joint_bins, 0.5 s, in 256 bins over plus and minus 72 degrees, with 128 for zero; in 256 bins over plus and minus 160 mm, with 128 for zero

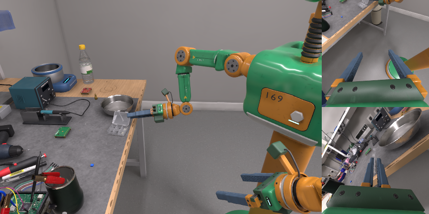R joints 9 89 -83 113 -40 -87 24, 295 -497 41, 72 -68 -16, -52 -36 -77, 8. L joints 113 40 -134 105 -15 35 -88, 339 5 98, -9 -76 -65, -99 12 1, 80. Torso joints 711. Camera 715 166 545, -57 -64 -51, -75 67 -1

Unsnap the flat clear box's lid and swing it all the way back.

123 118 126 112 118 123 166 29 128 128 128 128 128 128 128 254 128
